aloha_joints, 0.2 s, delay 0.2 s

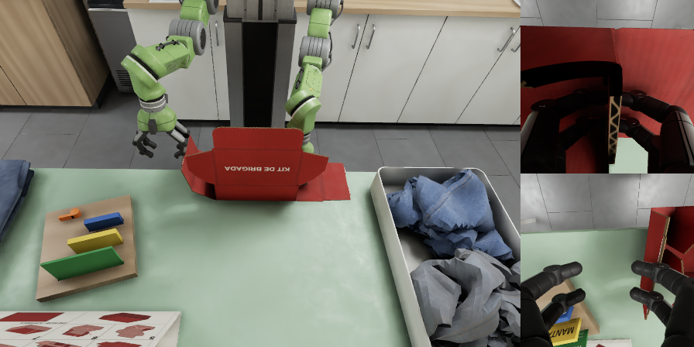R joints 9 -8 69 52 53 -137 -46, 537 -266 921, 10 0 -99, 1 100 1, 55, tips 19 -36 136, 18 35 136, -18 36 136, -18 -36 136. L joints -13 -6 43 65 32 -107 -44, 547 102 803, 24 -1 -97, 1 100 -1, 0, tips 19 8 128, 18 -5 128, -18 -7 130, -18 8 131. Torso joints 714. Base. Camera 1146 -26 1590, -62 3 -78, 1 100 3
[-0.225, -0.107, 0.748, 1.134, 0.551, -1.869, -0.762, 0.00, 0.019, 0.008, 0.128, 0.018, -0.005, 0.128, -0.018, -0.007, 0.130, -0.018, 0.008, 0.131, 0.158, -0.133, 1.196, 0.915, 0.928, -2.397, -0.798, 0.44, 0.019, -0.036, 0.136, 0.018, 0.035, 0.136, -0.018, 0.036, 0.136, -0.018, -0.036, 0.136, 0.714, 0.000, 0.000, 0.000]

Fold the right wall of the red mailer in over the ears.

[-0.230, -0.110, 0.730, 1.135, 0.528, -1.837, -0.769, 0.00, 0.019, -0.007, 0.118, 0.018, 0.018, 0.111, -0.018, 0.018, 0.110, -0.018, -0.017, 0.110, -0.041, -0.150, 1.187, 0.927, 0.888, -2.368, -0.628, 0.44, 0.019, -0.035, 0.135, 0.018, 0.036, 0.136, -0.018, 0.036, 0.136, -0.018, -0.035, 0.135, 0.714, 0.000, 0.000, 0.000]
